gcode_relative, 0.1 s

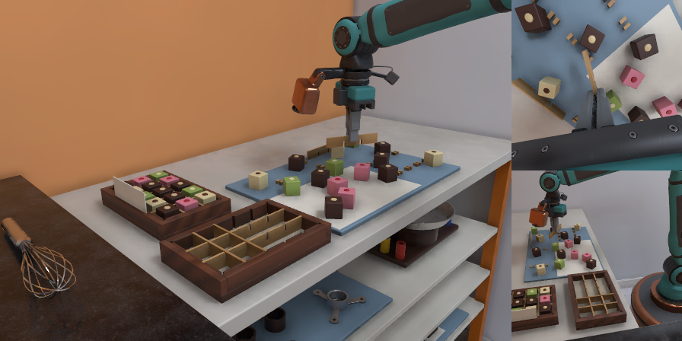R 706 79 92, 0 0 -100, -98 21 0, 3. Camera -91 720 371, 85 -41 -34, -45 -89 -3

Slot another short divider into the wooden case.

G91 G1 X-11.9 Y20.7 Z-0.4 A0.1 B0.0 C-3.5 S0.1
